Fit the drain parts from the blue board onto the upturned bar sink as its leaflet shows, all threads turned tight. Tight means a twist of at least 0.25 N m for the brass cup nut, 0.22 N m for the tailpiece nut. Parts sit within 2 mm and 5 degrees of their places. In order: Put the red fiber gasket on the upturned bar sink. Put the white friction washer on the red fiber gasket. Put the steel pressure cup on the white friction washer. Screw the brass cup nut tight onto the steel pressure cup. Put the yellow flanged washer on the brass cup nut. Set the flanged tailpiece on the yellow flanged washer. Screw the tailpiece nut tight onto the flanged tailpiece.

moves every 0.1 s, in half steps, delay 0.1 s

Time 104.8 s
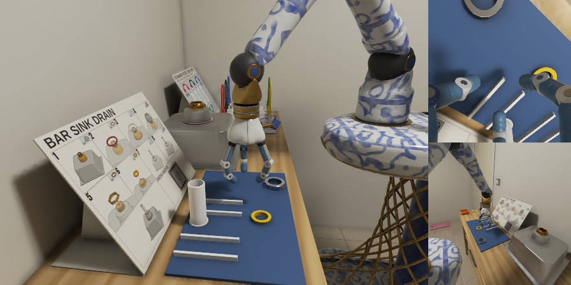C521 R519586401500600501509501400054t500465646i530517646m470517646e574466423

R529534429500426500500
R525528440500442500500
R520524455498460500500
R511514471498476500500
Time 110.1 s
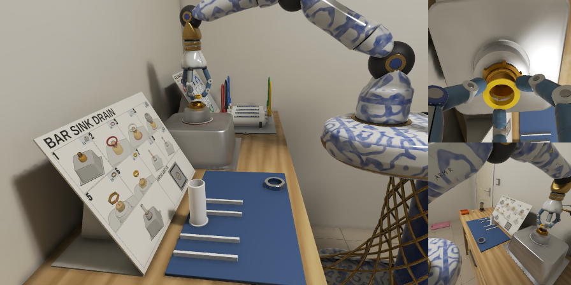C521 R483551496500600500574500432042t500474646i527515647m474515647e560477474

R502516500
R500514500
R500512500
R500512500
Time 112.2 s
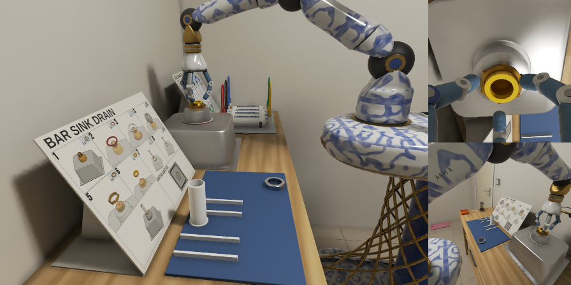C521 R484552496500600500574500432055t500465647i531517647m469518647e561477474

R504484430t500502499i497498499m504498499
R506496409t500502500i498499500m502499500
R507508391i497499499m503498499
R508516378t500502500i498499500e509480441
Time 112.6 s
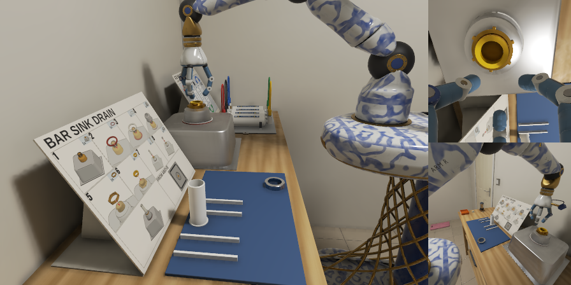C521 R485548482500600500573500432051t500466646i529516646m471517646e563471468

R509522372t500500501i500501500m499500500
R511526369t500499500
R509528372t500499500
R509528372
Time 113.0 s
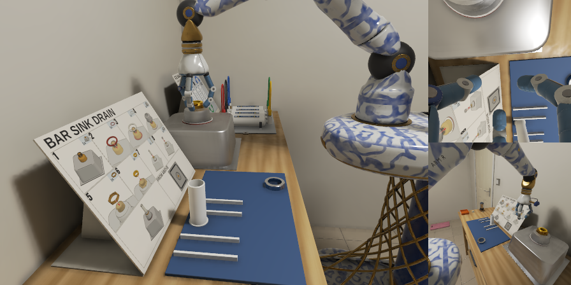C521 R486553455500600500574500432050t500467647i528517646m472516646e564468455

R509530372i501500500
R509532372
R509534372
R509534372
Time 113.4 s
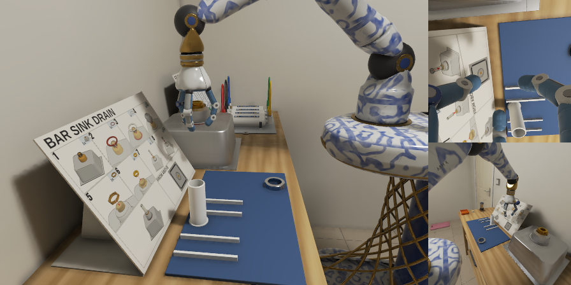C521 R488559427500600501574500432051t500466647i529517646m471516646e563471443

R508534378
R508534386
R509530400e495538442
R508524417
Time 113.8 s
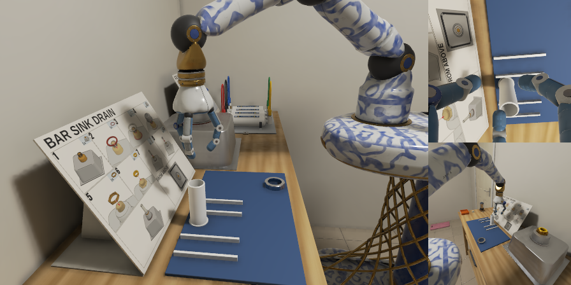C521 R489567400500600501574500432051t500466647i529517646m471516646e560479430

R504518438
R502514457
R502508477
hold
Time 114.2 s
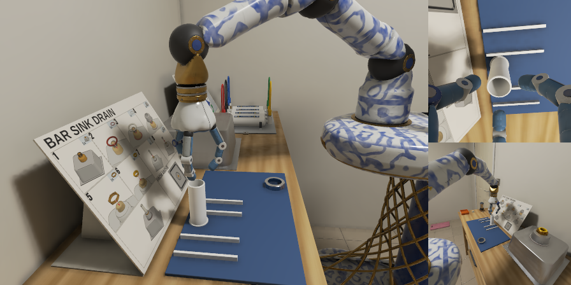C521 R490571386500600501574500432051t500466647i529517646m471516646e559486422

hold
hold
R500512500
R498526500
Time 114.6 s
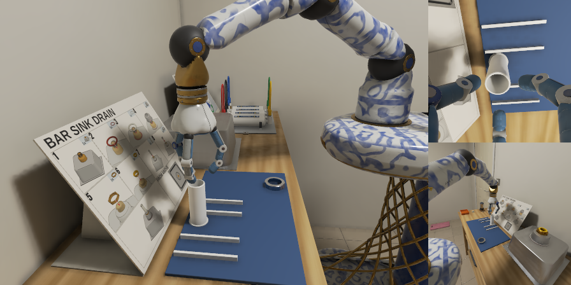C521 R490572385500600500574500432051t500466647i529517646m471516646e559486421

R496538501
R496542503
R498542502
R500540500
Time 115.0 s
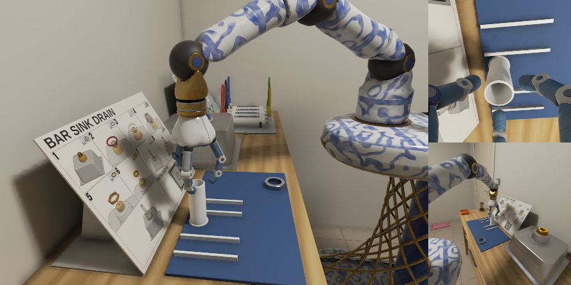C521 R489579385500600500574500432051t500466647i529517646m471516646e557489421

R500534500
R500526500t500503500i498499500m502499500
R500518502t500505500i497498500m504498500
R500512500i497498500m504498500
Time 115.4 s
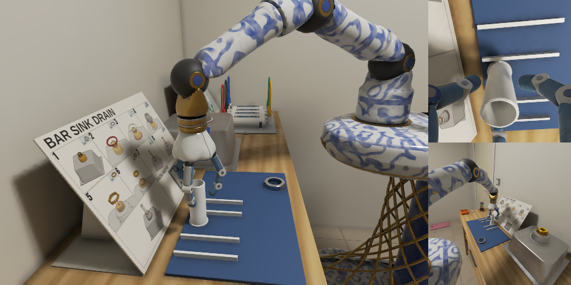C521 R489587385500600500574500432051t500467647i529517646m471516646e556493420

Rt500505500i497498500m504498500
Rt500505500i497498500m504498500
Rt500505500i497498500m504498500
Rt500505500i497498500m504498500
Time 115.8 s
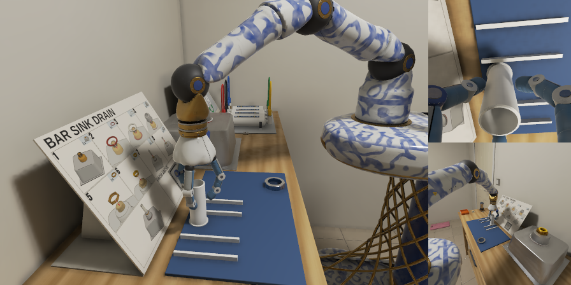C521 R489588385500600500574500432040t500473646i525515646m476514646e555494420

Rt500502500i497498500m504498500
Rt500499500i497498500m499500500
Rt500502499i499499500m502498499
Rt500507498i495497498m507496497
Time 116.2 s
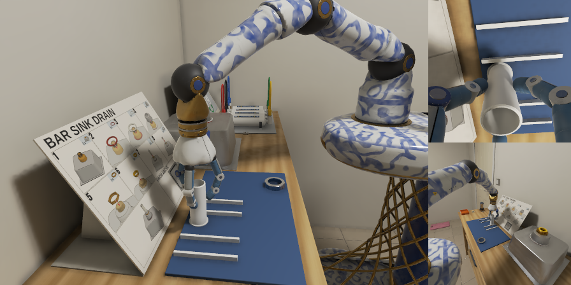C521 R489588385500600500574500432036t500475647i523513646m478513647e555494420

R500496502i496498498
R500476502t500506498i495498498
R499454504m506496498
R498440521t500504498i495497498
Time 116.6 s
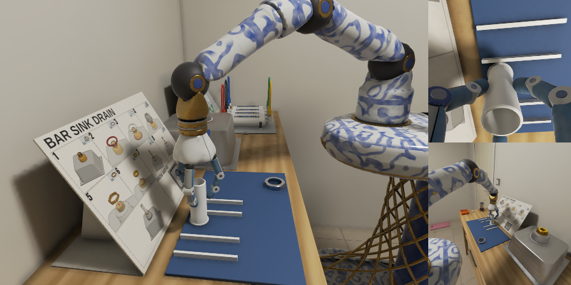C521 R489586385500600500574500432034t500477647i523513646m478513646e556493420

R497434545
R496430572
R496428595
R493430609t500506498i494496498m507495497
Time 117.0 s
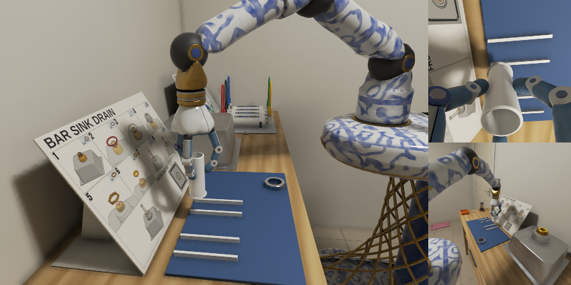C521 R489573394499600500574500432034t500477646i523513646m478513647e558483427

R492434616i493496498m508495497
R493438620i493496497e519458553
R494442622
R494446622
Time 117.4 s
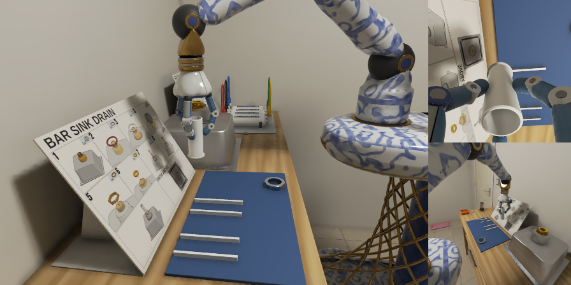C521 R488558419500600500574500432033t500477646i522513646m478513646e563471440

R492448624i494497498m507496497
R492452626t500505499i495497499m506496498
R493456628t500504499i496497499
R493458628
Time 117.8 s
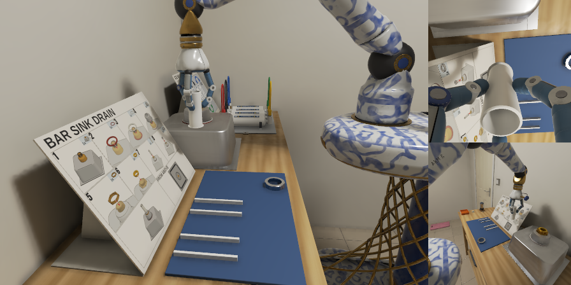C521 R487547446500600500574500432034t500477646i522513646m478513646e566467452

R493462628i495497498
R492468626
R493476620
R494486605
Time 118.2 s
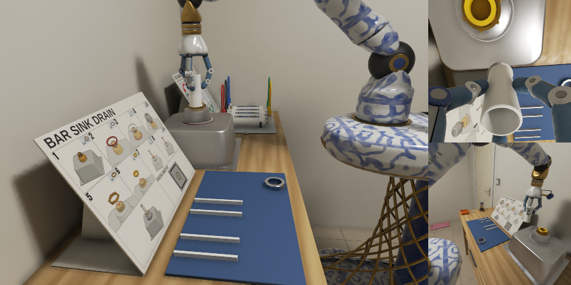C521 R485539473500600500574500432034t500477647i523513646m478512647e565468464

R495492589
R497500566
R497504545
R499502525
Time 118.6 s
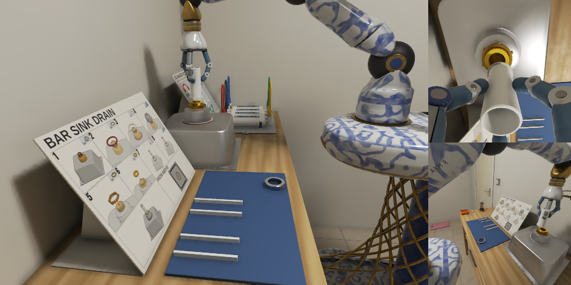C521 R484537493500600499574499432034t500477647i523513646m478512647e563473472

hold
hold
hold
R500508500500500502500
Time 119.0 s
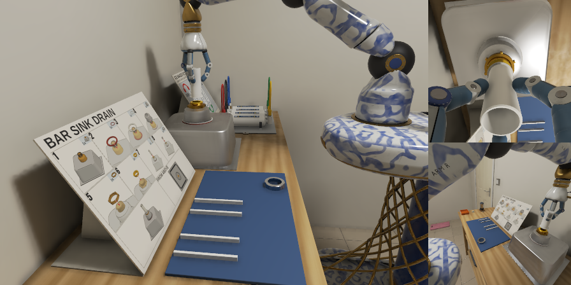C521 R484537496500600500574500432034t500477647i523513646m478512647e562475474

R498516498
R500518498
R500516500
R500510500
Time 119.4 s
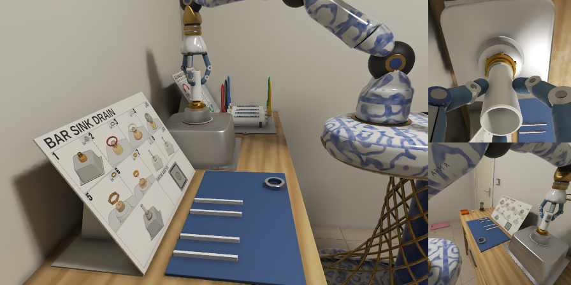C521 R484540496500600500574500432034t500477647i523513646m478512647e562474474

R500506500i496498498m504497498
Rt500501500i499499500m501499500
Rt500499500i501500500m499500500
Rt500498500i501501500m499501500
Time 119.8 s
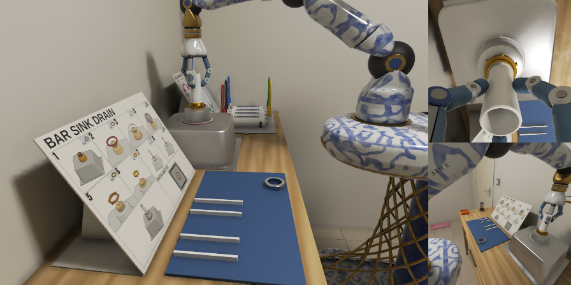C521 R484542496500600500574500432034t500476647i523513646m478513647e562474474

Rt500498500i502501500m498501500
Rt500498500i502501500m498501500
Rt500494500i505503500m495503500
Rt500494500i504502500m496502500
Ri502501500
hold
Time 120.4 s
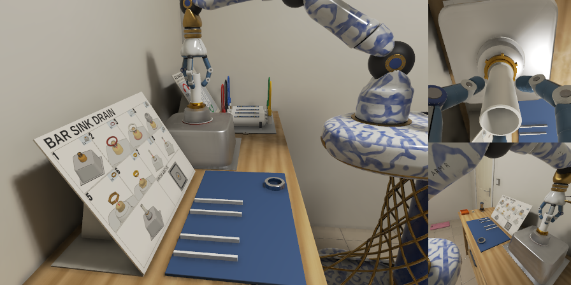C521 R484542496500600500574500432046t500470647i527516646m473515647e562474474

hold
hold
R500478500t500495499i504503500m496503499
R500454500t500491499i507505500m493504499
R502438500i507504500m493504500
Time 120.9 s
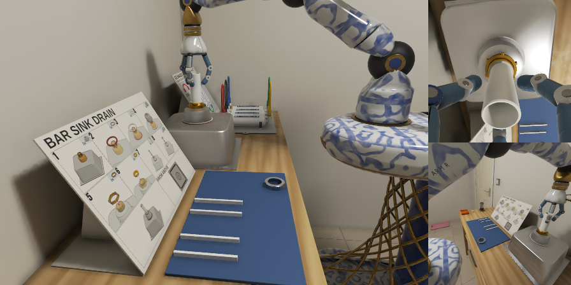C521 R484538496499600500574500432052t500466647i529517646m471517647e562474474

R504432497t500496500
R510444490
R518462478
R531484459e533454469
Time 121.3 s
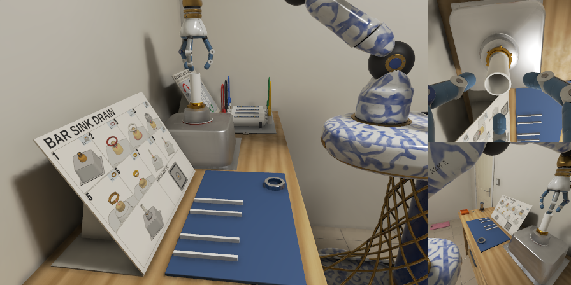C521 R485526494499600500573501432065t500460646i535520647m465520647e563473473

R544504442
R557522427500500498500
R566536420
R569548415
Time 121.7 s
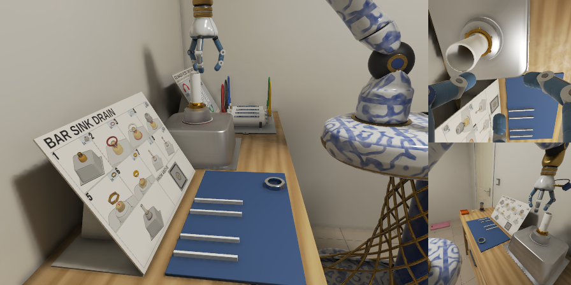C521 R496528481500600500574500432065t500460646i535520647m465520647e573461466

R570556413
R570562413
R569566415
R567570415
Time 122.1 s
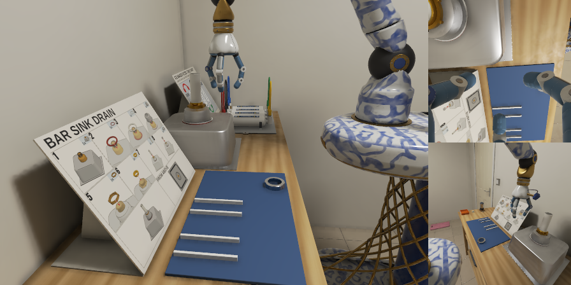C521 R510541462499600500574501432065t500460646i535520647m465520647e586452458

R565574418
R562578420
R560582425
R559586427
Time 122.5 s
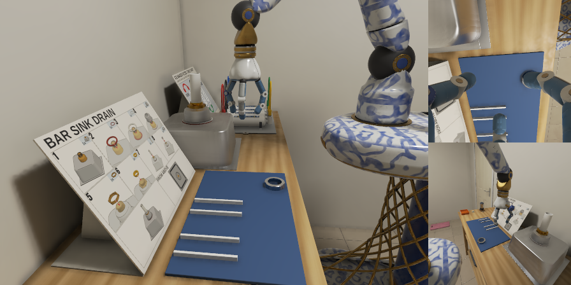C521 R524558444500600500574500432065t500460646i535520647m465520647e590449453

R556590432
R549590437
R544588444
R536578456
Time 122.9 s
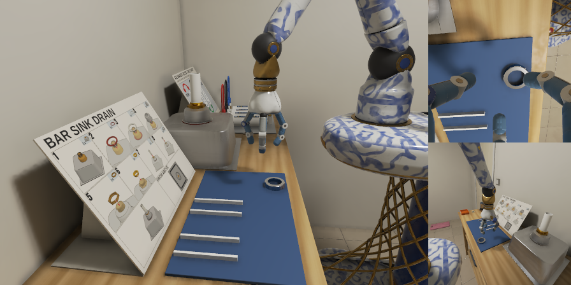C521 R535578430500600500574500433065t500460646i535520647m465520647e585452447

R528568466
R520552478
R513538485
R507520493
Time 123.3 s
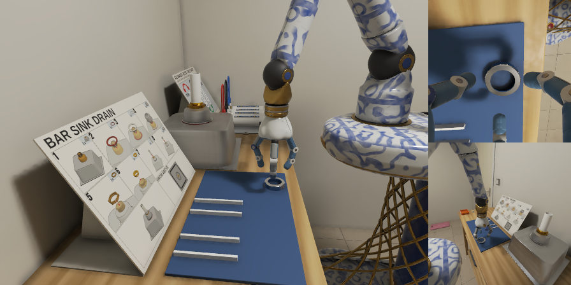C521 R541591423500600500574500433065t500460646i535520647m465520647e578458440

hold
hold
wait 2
R500512500
R502524502
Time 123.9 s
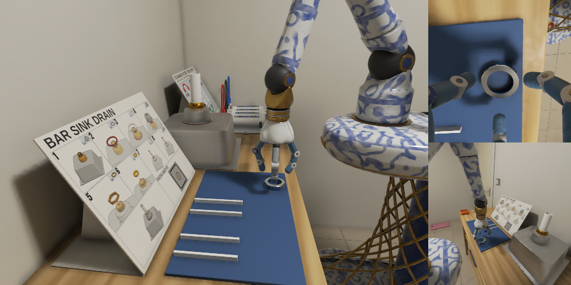C521 R541593422500600500574500433065t500460646i535520647m465520647e576459439

R502528502
R502526500t500502500i498499500m503499500
R500520500t500505500i496498500m505498500
R498514500
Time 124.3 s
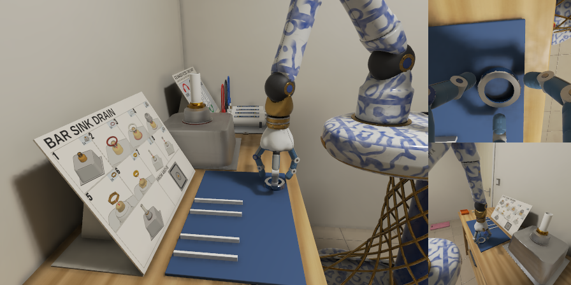C521 R542599422500600500574500433064t500460646i535520647m465520647e572462437

R500508500t500505500i496498500m505497500
Rt500505500i496498500m504497500
R500500502t500501500i496498500m504497500
Rt500499500i496498500m500499500
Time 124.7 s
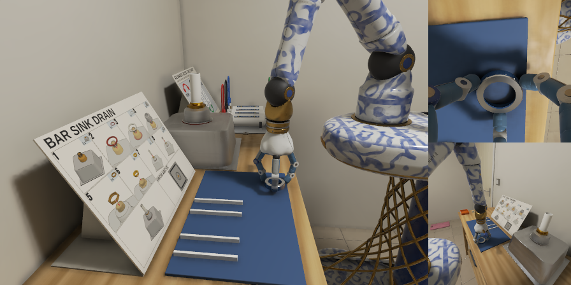C521 R542601422500600500574500433054t500465647i530518647m470517647e571464437

Rt500503499i497498499m505497498
Rt500508498i493496498m509495497
Ri493495497m510495497
hold
